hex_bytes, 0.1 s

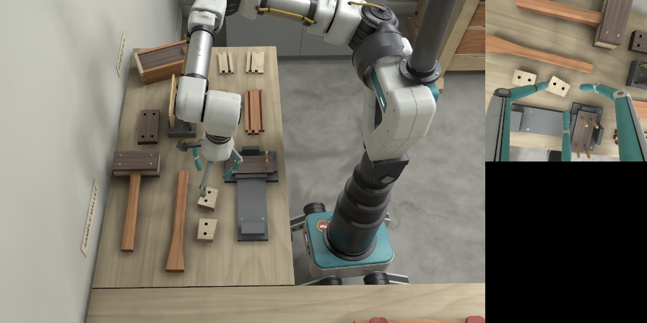R -91 1036 658, -16 99 5, 29 -1 96, 73, tips 0 -50 200, 34 20 200, -34 20 200. Camera 1125, 0 83 57, 100 1 0

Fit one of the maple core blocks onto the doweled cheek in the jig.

8007CF8557F27B98129B28007A28007EE7F68018197F2801
